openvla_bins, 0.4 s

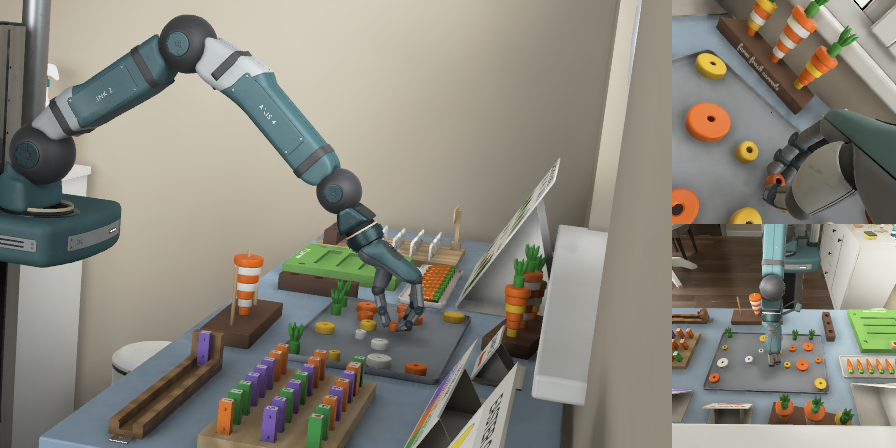R 98 162 1876, -10 98 18, 96 14 -25, 9, tips 15 35 124, 24 58 125, 6 60 125. Base. Camera 515, 10 -98 -18

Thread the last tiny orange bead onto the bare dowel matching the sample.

80 87 127 128 130 128 0 128 129 128 128 127 128 128 126 128 128 128 128
